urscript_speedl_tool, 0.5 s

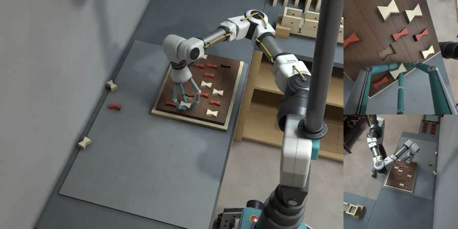R 98 1395 1184, 20 96 -17, 25 -22 -94, 23, tips 0 -18 199, 17 9 199, -14 8 199. Base. Camera 2259, 2 78 63, 100 -2 0

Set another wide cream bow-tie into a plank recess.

speedl(in_tool([0.006, 0.010, -0.044, 0.00, 0.00, 0.00]), a=5)
rq_move(218)
set_thumb([0.000, 0.000, 0.000])
set_index([0.000, 0.000, 0.000])
set_middle([-0.004, 0.003, 0.001])
set_base([0.000, 0.000, 0.000])
